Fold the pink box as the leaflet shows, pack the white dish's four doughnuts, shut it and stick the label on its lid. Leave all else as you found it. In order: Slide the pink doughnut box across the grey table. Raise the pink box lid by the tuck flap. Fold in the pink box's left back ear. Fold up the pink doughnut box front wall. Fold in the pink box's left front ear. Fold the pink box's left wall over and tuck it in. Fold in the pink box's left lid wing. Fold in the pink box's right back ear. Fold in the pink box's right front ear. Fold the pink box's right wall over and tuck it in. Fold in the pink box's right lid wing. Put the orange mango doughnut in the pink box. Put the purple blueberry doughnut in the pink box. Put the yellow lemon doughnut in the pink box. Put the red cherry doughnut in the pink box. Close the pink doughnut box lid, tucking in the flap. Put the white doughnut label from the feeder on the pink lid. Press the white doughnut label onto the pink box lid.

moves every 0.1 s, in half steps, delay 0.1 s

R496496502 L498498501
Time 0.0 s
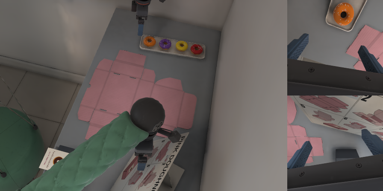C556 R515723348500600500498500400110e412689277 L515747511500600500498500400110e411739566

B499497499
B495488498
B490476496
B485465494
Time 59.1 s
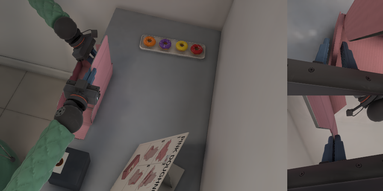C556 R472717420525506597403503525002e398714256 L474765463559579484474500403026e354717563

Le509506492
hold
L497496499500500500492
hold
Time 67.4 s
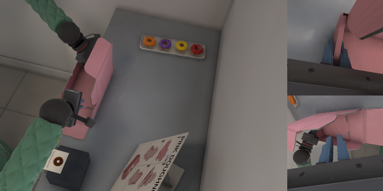C556 R464734394517575564481566427010e399698245 L476768462560578484475500403009e355719561

R544586475494498502497e503526516
R542596491503498501500e499548527
R534594514513498499500e495562535
R519580538520498500500e494568542
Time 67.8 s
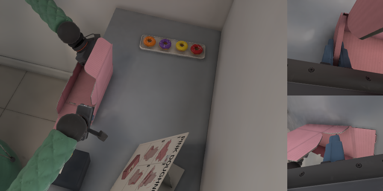C556 R472752390515576563480565426000e398703248 L476768462560578484475500403009e355719561

R501558552521500498500e494564542
R470532548511504491500e491544524
R446510536499508483500
R442496538483508481500
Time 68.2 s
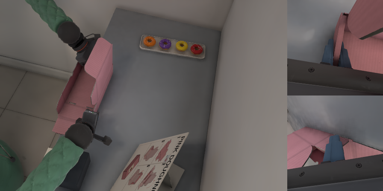C556 R473766400516568571482573434000e396715254 L476768462560578484475500403009e355719561

R454496544472510486500 L497502499
R472496551467510488500
R487498551463510490500
R502496549462508493500
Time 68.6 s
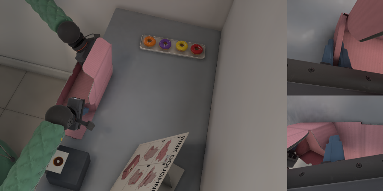C556 R463766410530578555485561422000e402718265 L476768462560578483474500404009e355718561

R514496546462508493500e569478594
R526496539464508492500e567472595
R534494533464510492500e560470594
R536494522469508489500e548474580
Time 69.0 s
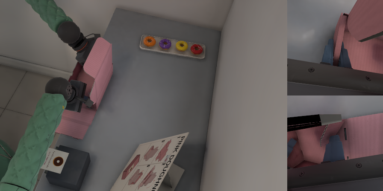C556 R466766419537587533483542411000e412714279 L476768462560578484474500403009e355719561

R529496511478506490500e534480557
R516496502489504494500
R502492499495502498500
R484472494
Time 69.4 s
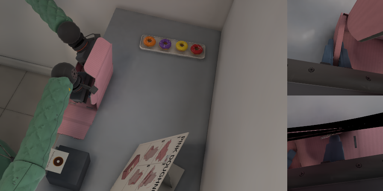C556 R472766422544588517481527406000e419710290 L476768462560578484475500403009e355719561

R466450491499500498500
R445436483497500497500e504478485
R427436477497500497500e502478480
R408452468e492490471
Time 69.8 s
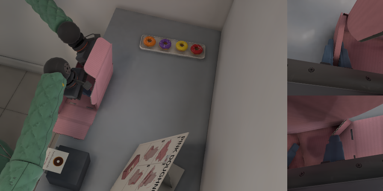C556 R466757420545588515481526405000e420707288 L476768462560578484475500403009e355719561

R398472461499502498500e482504464
R395490463e480514469
R391506471499500498500e479524476
R409536481e477534486
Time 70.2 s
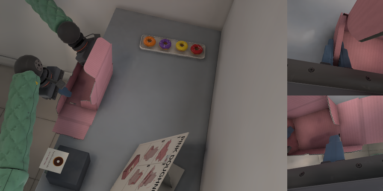C556 R445750413547587514481526405000e417706280 L476768462560578484475500403009e355719561

R434560487
R478568490500500504500
R524560490501500508500
R560534492505498515500e496494486
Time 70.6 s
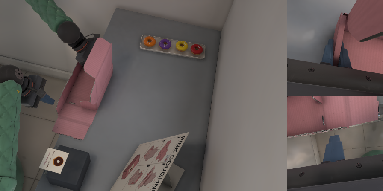C556 R432761410546588514481525405000e412714277 L476768462560578484475500403009e355719561

R571510498509496520500e506480489
R567496514515494524500e507486497
R555496531522494525500e504500509
R538496542523494527500
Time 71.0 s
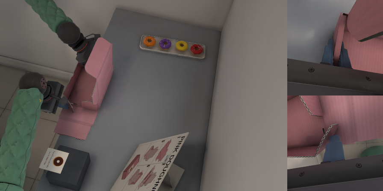C556 R447766412530593523480530407000e412712275 L477768462560578485476500403009e355719561

R520496546520492531500
R504496550516492532500
R493496553511494535500
R481496547505494531500
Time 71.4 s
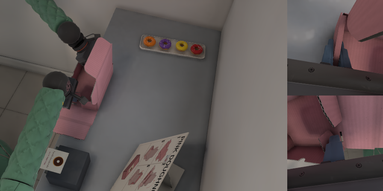C556 R451766420510593535477536410000e413714280 L476768462560578484475500403009e355719561

R476494536499496522500
R480496519498498512500
hold
hold
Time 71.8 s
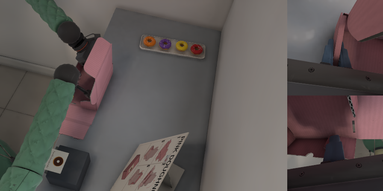C556 R448765429493593535474533409000e415716288 L476768462560578484474500403009e355719561

hold
R506474489494500492507e516474502
R513448479488502483511
R513432468485504476500
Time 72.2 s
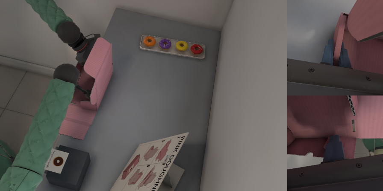C556 R448764428495594534474532409000e416714288 L476768462560578484475500403009e355719561

R501438458481504471508
R484456448478506470500
R468478446478506470507
R459488446478504470500e505472487
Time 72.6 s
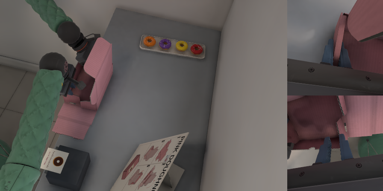C556 R449752420515597521477525406019e420703283 L476768462560578484475500403009e355719561

R458498444477504471506e505474487
R456520438478506468500e498490486
R452544434478506468507e489510485
R450556430478504470500e485518485
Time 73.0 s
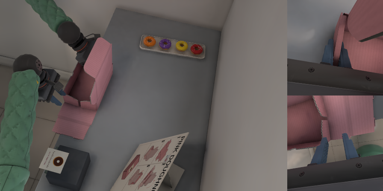C556 R440753408537593505478514404032e420698279 L476768462560578484475500403009e355719561

R452560429478504470506e484522487
R452564429478506470500e483528490
R456566434479506472500e485530496
R479570452487504480500e486528497
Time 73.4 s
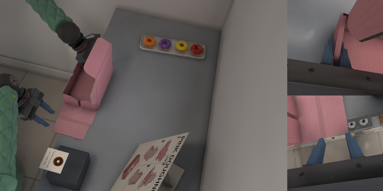C556 R430766393557581490476504403045e416703275 L476768462560578484475500403009e355719561

R504574468493502490500e486526497
R530548478496500495500
R543508484
R531468491e506474489
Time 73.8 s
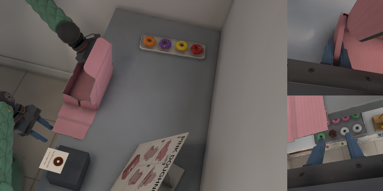C556 R431780385565574483475500403045e414708274 L476768462560578484475500403009e355719561

R512442497e512466493
R505422507e517464499
R507416517e521466508
R510418533502500499500e526470524
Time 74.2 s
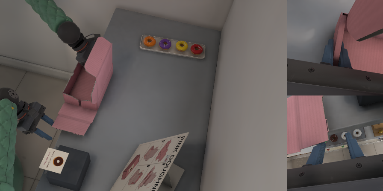C556 R435770384565574483475500403045e416701272 L476768462560578484475499403009e355719561

R512426547504500498500e528474536
R516436563510496498500e525482544
R520448572515494495500e520492537
R526462570525492493500e510500522
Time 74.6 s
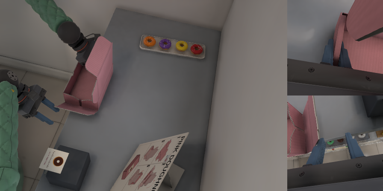C556 R439753396566574488477505403045e422695281 L476768462560578484476499403009e355719561

R534472559529488492500e500502500
R551476537528488494500e493494479
R564476518521492498500e493490473
R576482511515496500500e497488482
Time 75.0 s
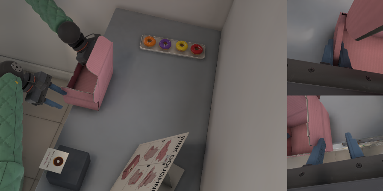C556 R447748407569572507485523404045e422694279 L477768462560579485477499403010e356720560

R579492516510498502503e504490498
R565510524504498505500e508500518
R545524533502498506500e509512531
R529540531e506522534 L496500500500504500497
